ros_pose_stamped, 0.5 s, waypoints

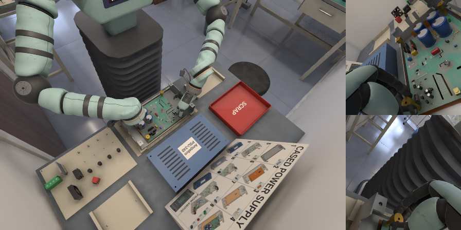R 330 -212 48, 0 0 -100, -92 38 0, 9, tips 12 27 104, 18 49 105, 4 49 105. L 467 -26 46, 0 0 -100, -34 94 0, 9, tips 14 -29 104, 18 -51 105, 3 -50 105. Base. Camera 699 -352 731, -31 37 -88, 65 75 8
right_pose: {position: {x: 0.3304, y: -0.2117, z: 0.0484}, orientation: {x: 0.556, y: -0.831, z: 0.001, w: 0.002}}
right_gripper: {position: 0.0092}
right_thumb: {thumb_x: 0.0123, thumb_y: 0.0272, thumb_z: 0.1043}
right_index: {index_x: 0.0184, index_y: 0.0490, index_z: 0.1052}
right_middle: {middle_x: 0.0038, middle_y: 0.0491, middle_z: 0.1048}
left_pose: {position: {x: 0.4673, y: -0.0259, z: 0.0460}, orientation: {x: 0.172, y: -0.985, z: -0.002, w: 0.001}}
left_gripper: {position: 0.0088}
left_thumb: {thumb_x: 0.0136, thumb_y: -0.0292, thumb_z: 0.1037}
left_index: {index_x: 0.0180, index_y: -0.0513, index_z: 0.1048}
left_middle: {middle_x: 0.0031, middle_y: -0.0499, middle_z: 0.1051}
base: {forward: 0.0000, left: 0.0000, turn_left: 0.000}

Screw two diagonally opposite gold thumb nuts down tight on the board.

right_pose: {position: {x: 0.3293, y: -0.2111, z: 0.0488}, orientation: {x: 0.105, y: -0.995, z: 0.001, w: 0.000}}
right_gripper: {position: 0.0000}
right_thumb: {thumb_x: 0.0149, thumb_y: 0.0422, thumb_z: 0.1000}
right_index: {index_x: 0.0174, index_y: 0.0405, index_z: 0.1028}
right_middle: {middle_x: 0.0039, middle_y: 0.0450, middle_z: 0.1038}
left_pose: {position: {x: 0.4678, y: -0.0274, z: 0.0466}, orientation: {x: -0.310, y: -0.951, z: 0.001, w: -0.002}}
left_gripper: {position: 0.0000}
left_thumb: {thumb_x: 0.0136, thumb_y: -0.0395, thumb_z: 0.1003}
left_index: {index_x: 0.0169, index_y: -0.0457, index_z: 0.1028}
left_middle: {middle_x: 0.0041, middle_y: -0.0449, middle_z: 0.1031}
base: {forward: 0.0000, left: -0.0001, turn_left: 0.000}
